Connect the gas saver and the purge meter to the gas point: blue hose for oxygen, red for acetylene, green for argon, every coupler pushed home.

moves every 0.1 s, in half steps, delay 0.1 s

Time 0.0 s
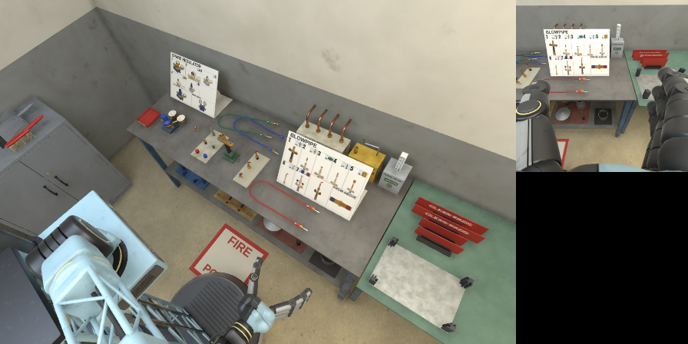C557 R482741297557532576579505439152t500408676i530590678m500590678r470590678e457604229

hold
B503500496
B511500486
B521500473
B531499460
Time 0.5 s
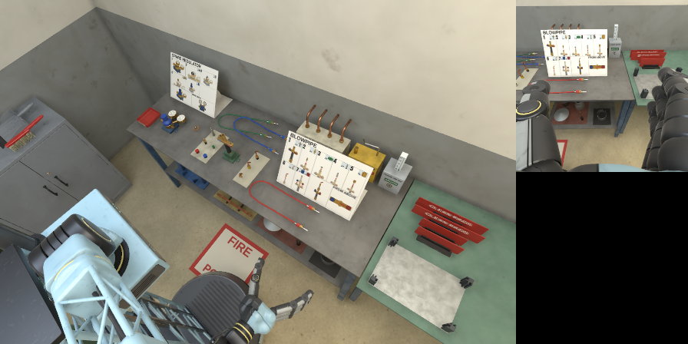C557 R484740296559532574577505437152t500408676i530590678m500590678r470590678e457604229

R503500500 B539498448
B546497440
B551497435
B554497432
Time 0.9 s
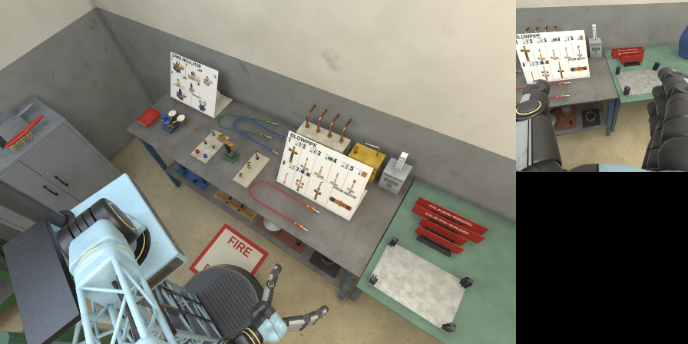C557 R497740286570532564566505425152t500408676i530590678m500590678r470590678e459604225

B554497431
B552497433
B549497438
R498500499 B543498446
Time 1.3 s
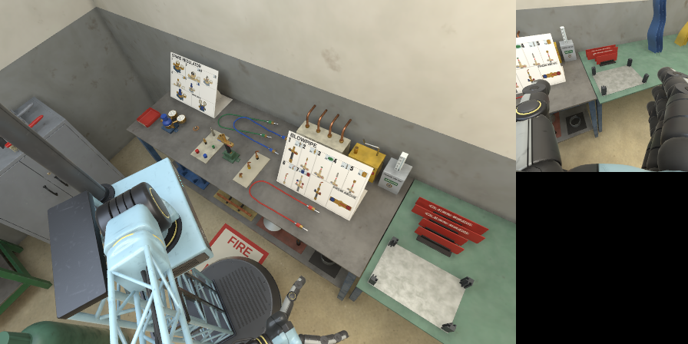C557 R512741272582532547548505412152t500408676i530590678m500590678r470590678e461604220

B535498456
B525499468
B515499482
R500498502
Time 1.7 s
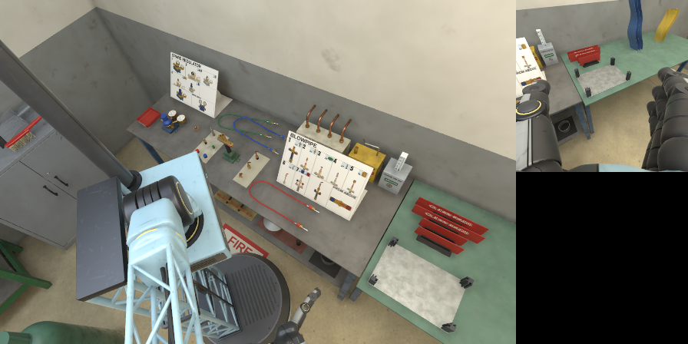C557 R518741264587532538539505408152t500408676i530590678m500590678r470590678e462604218

hold
R500500502
hold
hold
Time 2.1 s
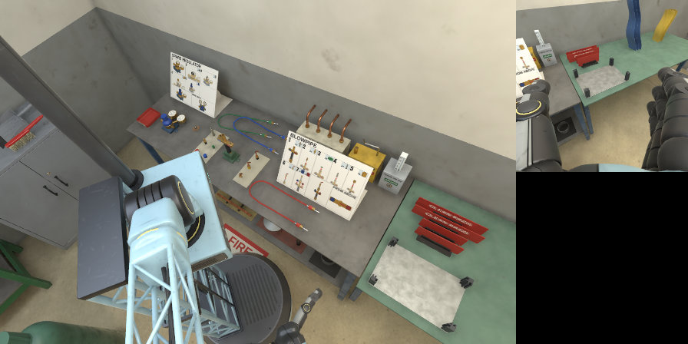C557 R518741264587532538539505408152t500408676i530590678m500590678r470590678e462604218

hold
hold
R500502500
R500508500e500508500
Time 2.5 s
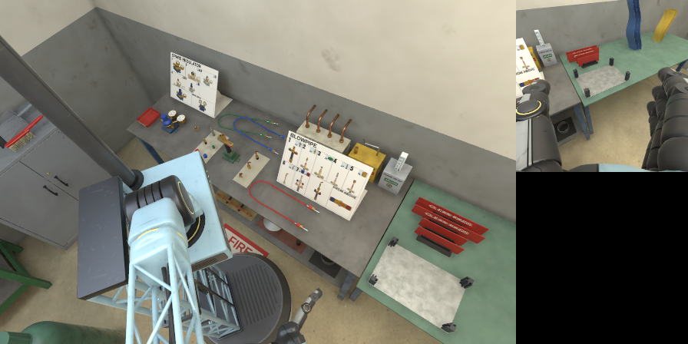C557 R518741264587532538539505408152t500408676i530590678m500590678r470590678e462604218

R500518500e500518500
R500528500e500530500
R500538500e500540498
R500548500e501550496
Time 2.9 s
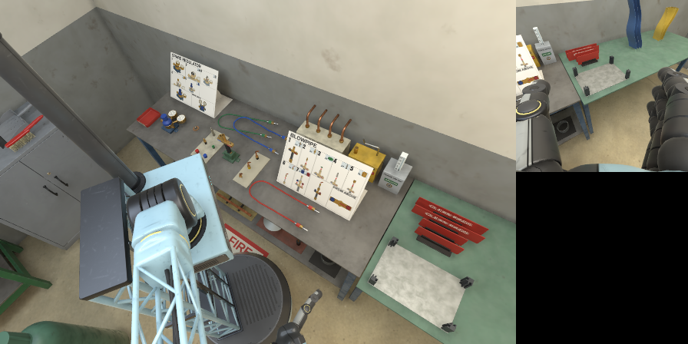C557 R518746264587532538539505408152t500408676i530590678m500590678r470590678e462608218

R500548500e500548498
R500546502e500546500
R500544502e500544500
R500540502e500540500
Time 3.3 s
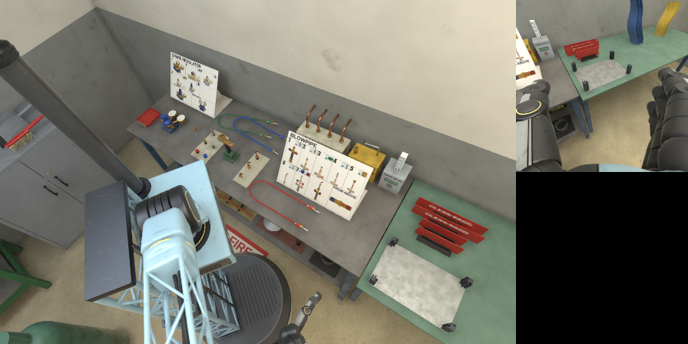C557 R518756265587532538539505408152t500408676i530590678m500590678r470590678e462618217

R500540500e500540500
R500538500e500538502
R500544500e500544500
R500542500e500542500
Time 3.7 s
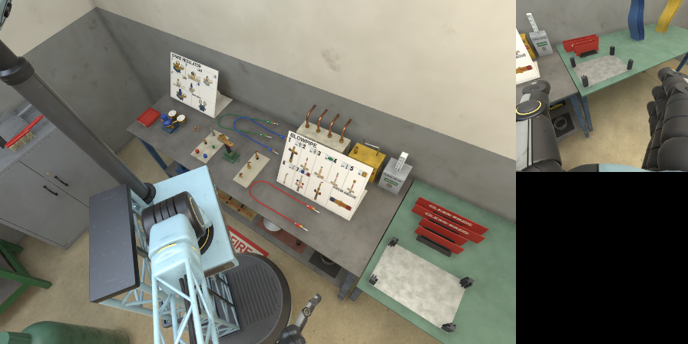C557 R518766264587532538539505408152t500408676i530590678m500590678r470590678e462630217

R500542500e500542500
R500540500e500540500
R500538502e500538500
R500536500e500538500
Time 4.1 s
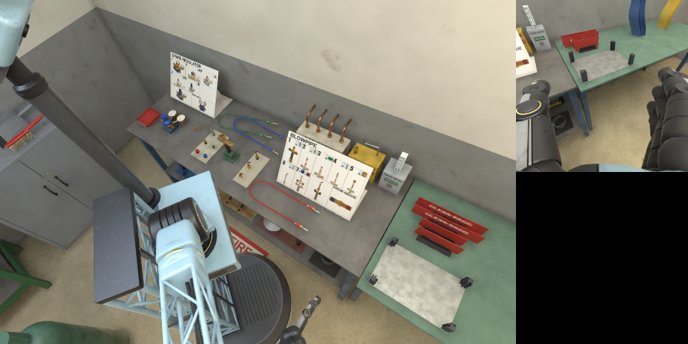C557 R518775265587532538539505408152t500408676i530590678m500590678r470590678e462638217

R500538500e500538500
R500540500e500540500
R500538502e500538502
R498540502e500540502
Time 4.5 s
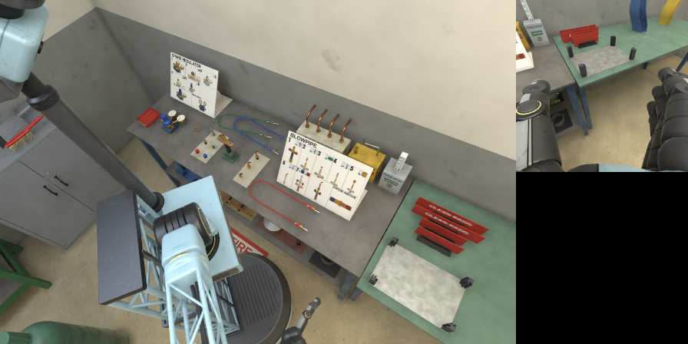C557 R518783264587532538539505408152t500408676i530590678m500590678r470590678e462645217

R500540500e500540502
R500532500e499532504
R500520500e499520504
R500510500e500508502
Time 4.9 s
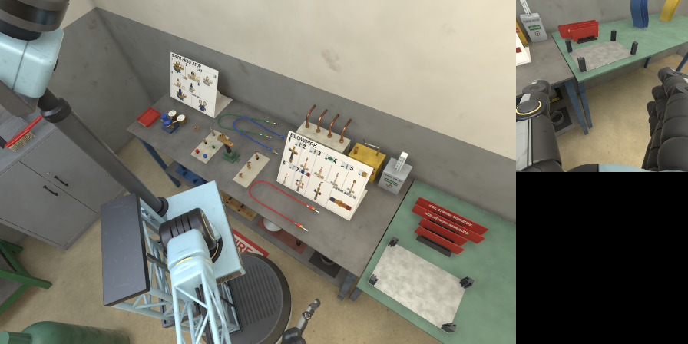C557 R518790265587532538539505408152t500408676i530590678m500590678r470590678e462654218

hold
hold
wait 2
E505503
E525515
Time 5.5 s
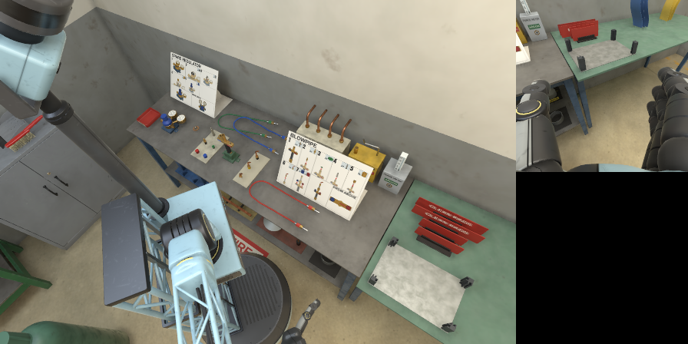C557 R518791264587532538539505408152t500408676i530590678m500590678r470590678e462654218

E551531
E570542
E568541
E546527
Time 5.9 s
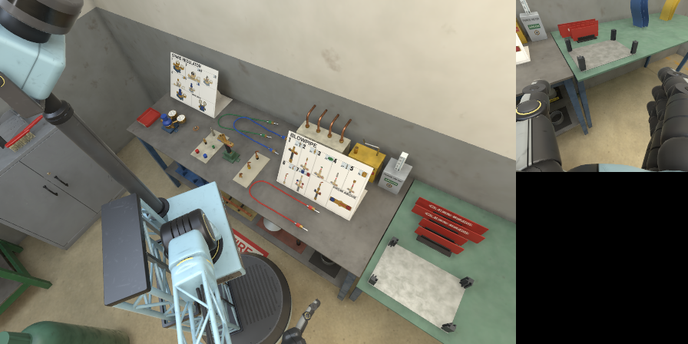C557 R518791264587532538539505408152t500408676i530590678m500590678r470590678e462654218

hold
hold
hold
hold
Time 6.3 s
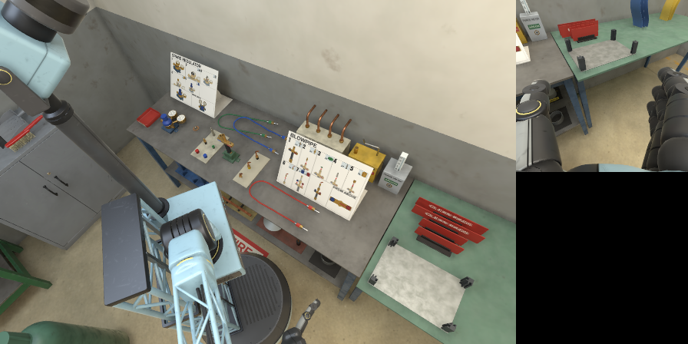C557 R518791264587532538539505408152t500408676i530590678m500590678r470590678e462654218

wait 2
R508480521495492501500t500502500i500498500m500498500r500498500
R516458543489486503500t500505500i500495500m500495500r500495500
R526440562485480505500t500508500i500492500m500492500r500492500
R530432571483476506500t500510500i500490500m500490500r500490500
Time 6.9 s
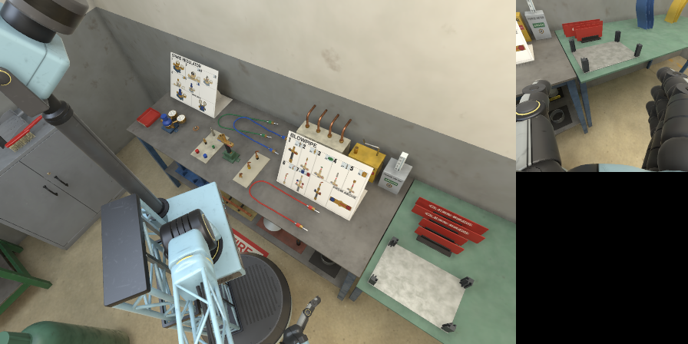C557 R520786269584535541543502410152t500410676i530587678m500587678r470587678e465648222

R532428575480472507500t500510499i500490499m500490499r500490499
R533428578480472507500t500508499i500490499m500490499r500490499e507392593
R531428577481472505500t500507500i500490500m500490500r500490500
R529430576481474505500t500506500i500490500m500490500r500490500
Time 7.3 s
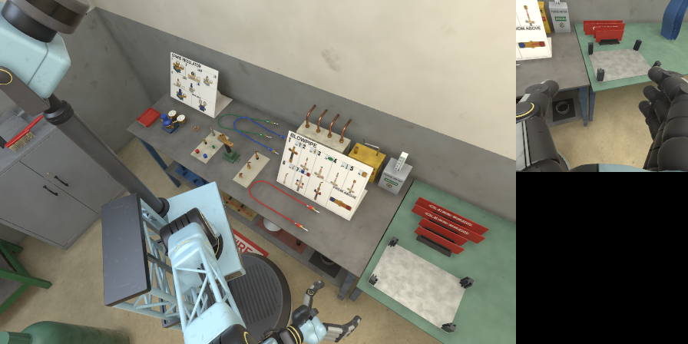C557 R527770287572546551561491422126t500423676i530572678m500572678r470572678e470620246

R532432580480472507500t500507500i500489500m500489500r500489500
R531434581480472507500t500508499i500489500m500489500r500489500
R528434582480472507500t500508499i500489500m500489500r500489500
R528434585480470507500t500508500i500489500m500489500r500489500
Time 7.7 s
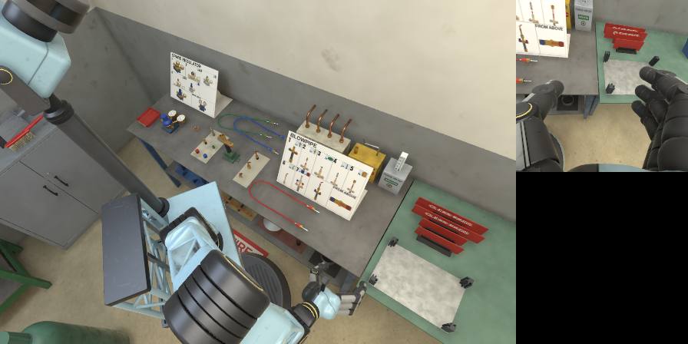C557 R533755304559557557576484438105t500431676i530559678m500559678r470559678e468600272

R530436590478470505500t500509500i500489500m500489500r500489500
R527442591477470507500t500510500i500489500m500489500r500489500
R524446592477470507500t500511500i500489500m500489500r500489500
R524450592478468505500t500510500i500488500m500488500r500488500
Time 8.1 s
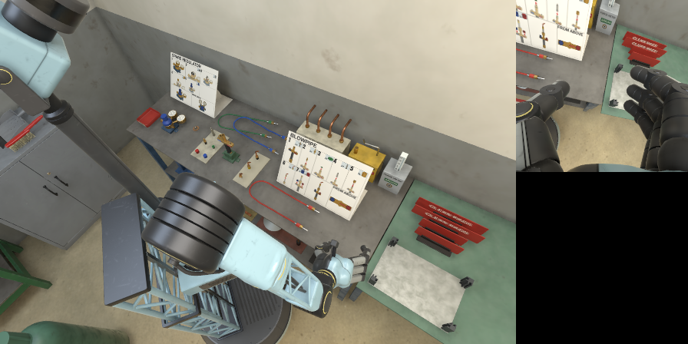C557 R539744320545568558588480456085t500440676i530548678m500548678r470548678e463590290

R522456592480468507500t500510500i500495500m500495500r500495500
R519462593479470508500t500510500i500495500m500495500r500495500
R516468594477470507500t500511500
R514472593478470505500t500507500i500499500m500499500r500499500
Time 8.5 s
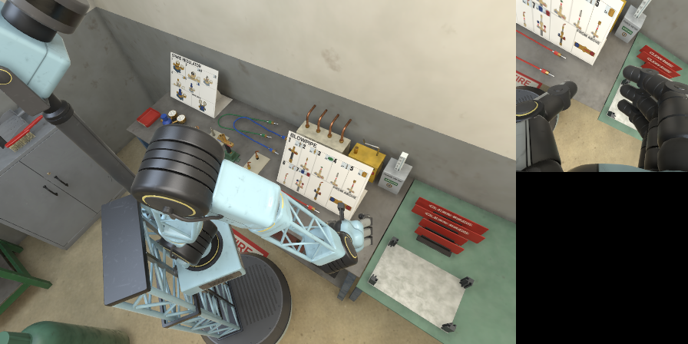C557 R543735340528579554596479481064t500451676i530538678m500538678r470538678e458585307

R514478590480472507500t500512498i500492499m500492499r500492499
R512484589480474507500t500501500i500499500m500499500r500499500
R509490590480474507500t500503500
R506494592480472507500
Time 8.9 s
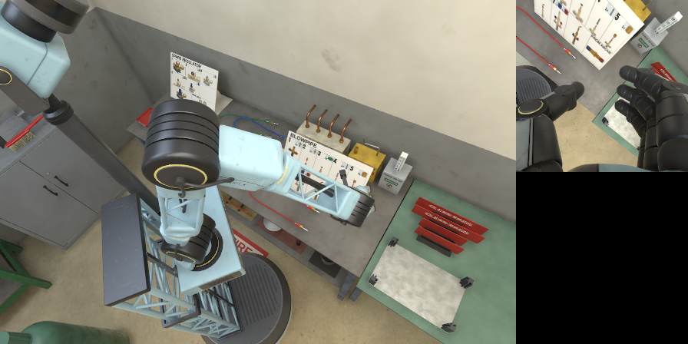C557 R546730360513588545598483505049t500461675i530533678m500533678r470533678e458584318

R504496591481472505500
R504500591479472504500
R501506596478472505500
R500512600477470507500
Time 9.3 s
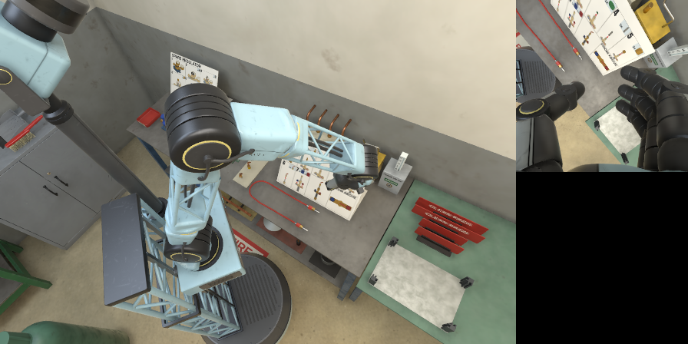C557 R547729379501595533596490527050t500462676i530535678m500535678r470535678e465586328

R499516602477470507500
R497520603478470505500
R494522604478470505500
R493526605478470505500
